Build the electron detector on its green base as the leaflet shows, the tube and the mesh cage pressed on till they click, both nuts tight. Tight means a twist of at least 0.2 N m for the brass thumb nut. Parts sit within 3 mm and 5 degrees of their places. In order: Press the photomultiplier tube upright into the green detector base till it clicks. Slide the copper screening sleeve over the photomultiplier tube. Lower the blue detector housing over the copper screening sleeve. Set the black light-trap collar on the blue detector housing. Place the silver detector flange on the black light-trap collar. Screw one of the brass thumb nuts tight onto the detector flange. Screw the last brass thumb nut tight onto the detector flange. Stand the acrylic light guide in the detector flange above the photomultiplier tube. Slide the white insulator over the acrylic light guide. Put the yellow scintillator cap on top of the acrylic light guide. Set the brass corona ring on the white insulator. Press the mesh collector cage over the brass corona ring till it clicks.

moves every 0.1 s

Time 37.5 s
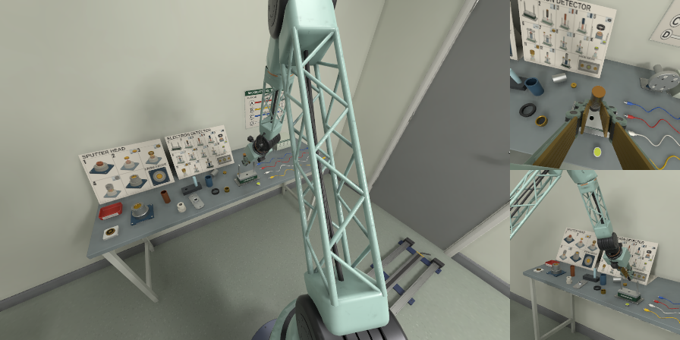C538 R487654474467575557585497552026e522484375

R504516497498505502500
R501509499
hold
hold
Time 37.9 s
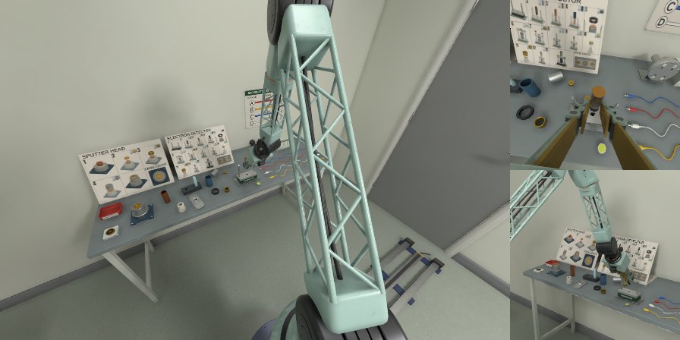C538 R488659474468576557587500549026e522487377

hold
R500505500
R500512500
R499519500
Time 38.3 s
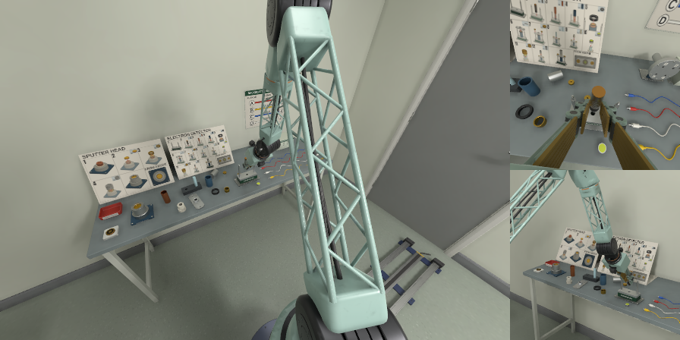C538 R488661474468576557587500549026e521488379

R499522500500500500500
R500522500
R500521500
R500515500
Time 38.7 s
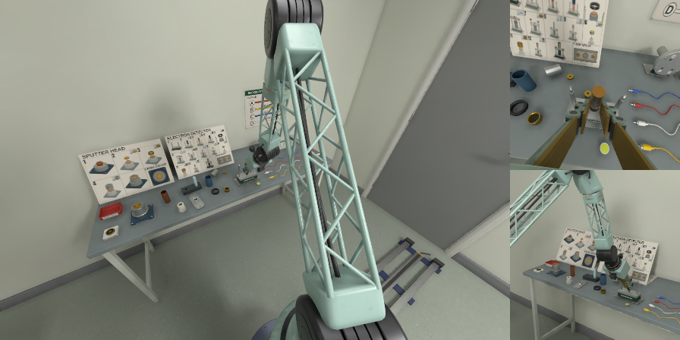C538 R488670474468576557587500549026e520495385

R500510500
R500505499
R500502499
hold
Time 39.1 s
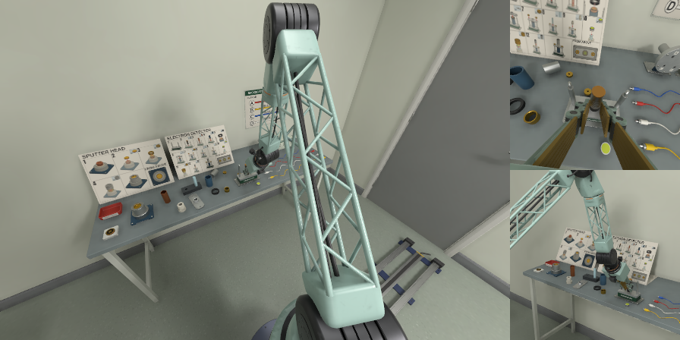C538 R488673474469576557587500548026e520497387

hold
R500502500
R500503500
R500504500
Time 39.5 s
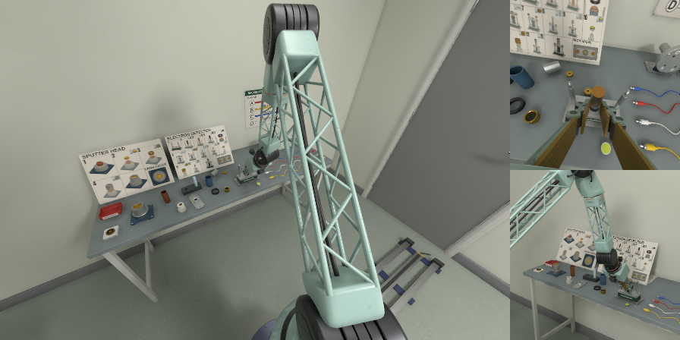C538 R488673474468576557587500549026e520498387

R500505500
R500507500
R500508500
R500509500
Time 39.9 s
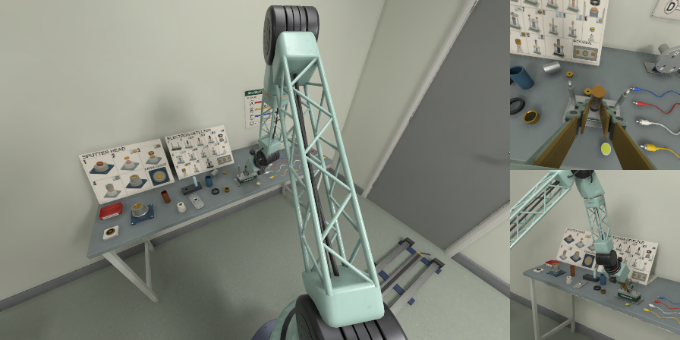C538 R488674474468575558587500549026e520498388

R500509500
hold
hold
R500505500
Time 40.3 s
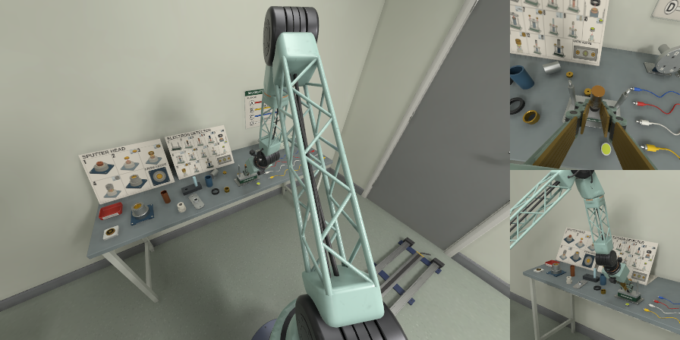C538 R487674474468575558587500549026e520498388

R500502500
R500499500
R500498500
hold
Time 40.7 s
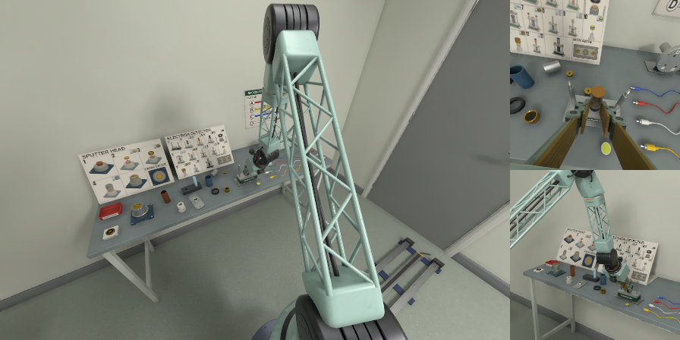C538 R488673473469576557587500549026e520497387

hold
R500500500
hold
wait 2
R500500500500500500510
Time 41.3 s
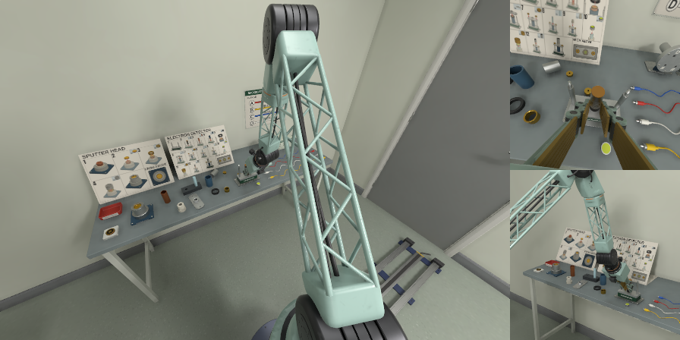C538 R487673474469576557587500549026e520498387

hold
hold
hold
hold
hold
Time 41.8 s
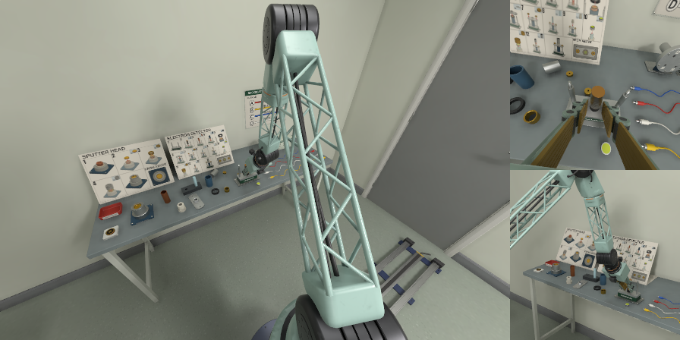C538 R487673474469576557587500549037e520498387

R503492494
R505483488
R506474480
R502472476500499500519
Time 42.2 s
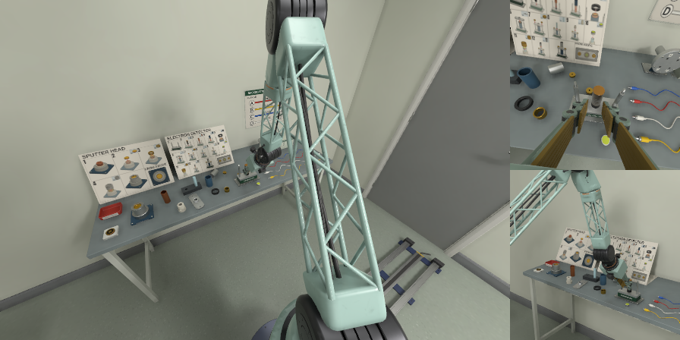C538 R489666467469576557587500549037e521492382

R490473471500498500500
R477476469500496501500
R463484471499494501500
R456488473500492501500
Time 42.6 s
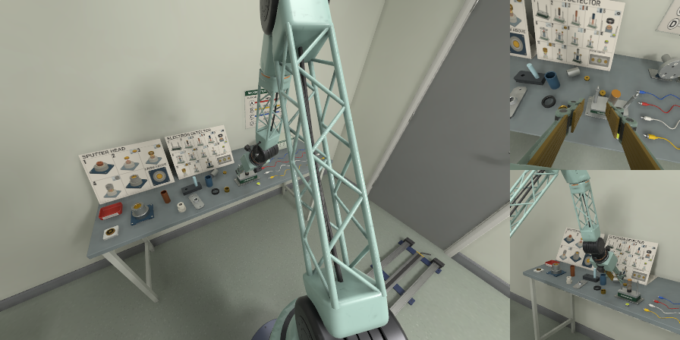C538 R479657455465575556584500554056e517482372

R451493474500491501500
R449496476500491501500
R448499478500490501500
R448501480500490502500
